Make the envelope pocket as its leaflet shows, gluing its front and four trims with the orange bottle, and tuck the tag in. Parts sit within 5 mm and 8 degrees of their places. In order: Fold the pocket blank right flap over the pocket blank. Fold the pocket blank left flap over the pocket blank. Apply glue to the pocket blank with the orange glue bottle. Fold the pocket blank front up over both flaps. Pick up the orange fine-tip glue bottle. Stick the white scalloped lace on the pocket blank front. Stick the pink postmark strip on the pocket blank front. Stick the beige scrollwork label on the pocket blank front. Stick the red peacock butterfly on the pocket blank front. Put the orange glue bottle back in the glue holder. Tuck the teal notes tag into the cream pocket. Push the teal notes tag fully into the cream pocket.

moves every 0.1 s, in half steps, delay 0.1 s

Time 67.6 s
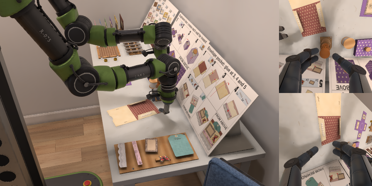C535 R517688496476582552466443575036t500473645i512526646m488526646e454612436 L521669532502600497487504599036t500527646i512474647m488474647e435613520

R490528573 L437472450491448478500
R494514535 L430488444489448468500
R497502508 L426500444484450461500
L426508445482450460500
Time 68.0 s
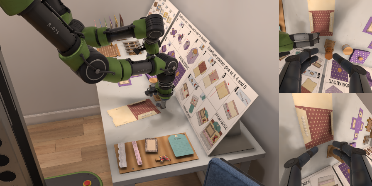C535 R516693508474580554466440572036t500473645i512526646m488526646e458609442 L511664524518598494459513590036t500527646i512474647m488474647e420619519

L432516448476450462500
L437520450474448467500
L440524453471444475500
L441526455471442481500
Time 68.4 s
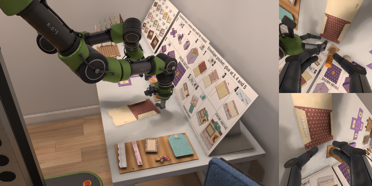C535 R515693508474580555466440572036t500473645i512526646m488526646e458609442 L500667514542590491439535571036t500527646i512474647m488474647e401622520

L443528454470440488500
L443530454472440494500
L445532453472438500500
L445534453475438508500
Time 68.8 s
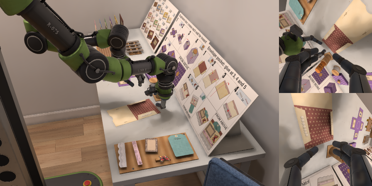C535 R515693508474580554466440572036t500473645i512526646m488526646e458609442 L491672506552585494422550538036t500527646i512474647m488474647e391622522

L447538452481438516500
L444544451487440522500
L444552447493440526500
L442562446497440525500
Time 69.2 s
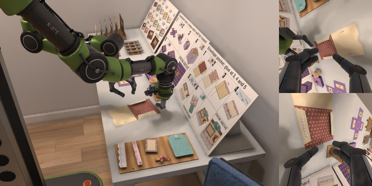C535 R515693508474580554466440572036t500473645i512526646m488526646e458609442 L481679498544590503410544501036t500527646i512474647m488474647e391622523

L437574445495438515500
L438580447493440503500
L453558463494458496500
L474530483497478497500
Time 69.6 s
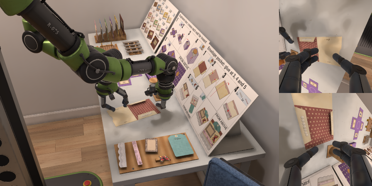C535 R516693508474580554466440572036t500473645i512526646m488526646e458609442 L471692489534593515413537467036t500527646i512474647m488474647e390622524

hold
hold
hold
hold
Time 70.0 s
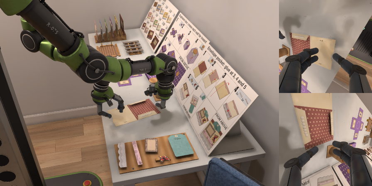C535 R515693508474580554466440572036t500473645i512526646m488526646e458609442 L469694488534593516416537461036t500527646i512474647m488474647e390622525

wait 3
R497498499
hold
hold
R497520499500502500500 L501508497
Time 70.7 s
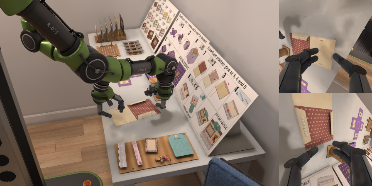C535 R515693508474580554466440572036t500473645i512526646m488526646e458609442 L469694488534593516416537462036t500527646i512474647m488474647e390622525

R499542496 L501516497499500498500
R499552496 L503522497
R499542498 L503522497
R500524500 L502524499
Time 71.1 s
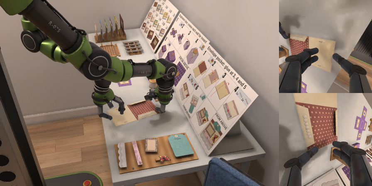C535 R515700508475580555467440573036t500473645i512526646m488526646e462606445 L470698487534593515416538461036t500527646i512474647m488474647e390622524

L502524499
L503522503
Rt500495502 L508516503
R496502500t500494502 L513510506
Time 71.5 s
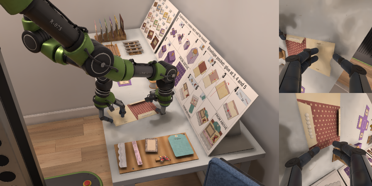C535 R516701508475580555467440573032t500477644i512526646m488526646e462605445 L471702487534593515416538461036t500527646i512474647m488474647e392622523

Rt500493502 L516502507
Rt500493502 L510496504
Rt500492502 L506490504
Rt500491502 L503484501
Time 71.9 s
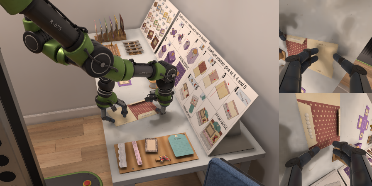C535 R516701508475580555467440573033t500476645i512526646m488526646e462605445 L473701488534593515416537461038t500529646i512474647m488474647e393622523

L503478501
Rt500490502 L503472501
L506466504t500497500
Rt500489503 L510460504
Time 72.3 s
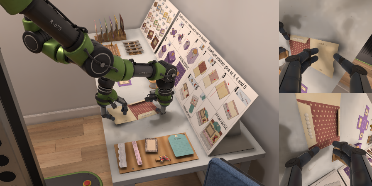C535 R516701508475580555467440573034t500475645i512526646m488526646e462605445 L473697489534593515416538461039t500530646i512474647m488474647e392622523

Rt500489503 L515454505t500496499
R495506498500500500500t500488503 L520454507t500495499
L523454510
Rt500488502 L526458511t500495499
